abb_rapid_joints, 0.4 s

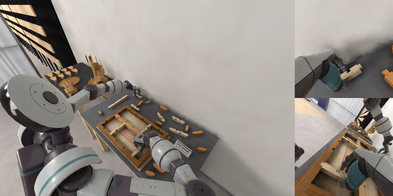R joints 96 54 -102 124 83 -39 -23, 483 -64 847, -1 2 -100, 3 100 2, 29, tips 21 32 153, 34 81 155, 9 82 154. L joints 98 39 -100 40 85 -33 18, 976 512 810, 0 1 -100, -99 -17 -1, 20, tips 21 -37 153, 34 -78 154, 9 -77 154. Torso joints 481. Base. Camera 135 -567 1848, 53 57 -63, 69 -72 -6
T_ROB_R: MoveAbsJ [96.5,54.4,-101.8,124.0,82.8,-39.2,-23.2], vmax, fine, tool0;
T_ROB_R: g_MoveTo 29.0;
T_ROB_R: Set_thumb [20.9,32.2,153.3];
T_ROB_R: Set_index [34.2,81.1,155.0];
T_ROB_R: Set_middle [8.9,82.0,154.4];
T_ROB_L: MoveAbsJ [98.5,38.7,-99.6,39.9,85.1,-33.3,18.5], vmax, fine, tool0;
T_ROB_L: g_MoveTo 20.3;
T_ROB_L: Set_thumb [21.3,-36.8,152.9];
T_ROB_L: Set_index [33.7,-77.6,154.2];
T_ROB_L: Set_middle [9.0,-77.4,154.0];
Set_torso [481.1];
Set_base [0.0,0.0,0.0];

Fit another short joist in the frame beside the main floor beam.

T_ROB_R: MoveAbsJ [100.8,56.7,-99.7,120.6,91.1,-41.7,-26.6], vmax, fine, tool0;
T_ROB_R: g_MoveTo 33.8;
T_ROB_R: Set_thumb [20.9,31.2,153.3];
T_ROB_R: Set_index [33.3,84.7,155.0];
T_ROB_R: Set_middle [8.9,85.1,154.3];
T_ROB_L: MoveAbsJ [100.1,40.0,-100.2,42.3,84.0,-34.5,20.0], vmax, fine, tool0;
T_ROB_L: g_MoveTo 4.0;
T_ROB_L: Set_thumb [23.2,-56.7,146.2];
T_ROB_L: Set_index [31.7,-66.5,151.3];
T_ROB_L: Set_middle [8.7,-67.3,149.9];
Set_base [0.1,0.1,0.0];
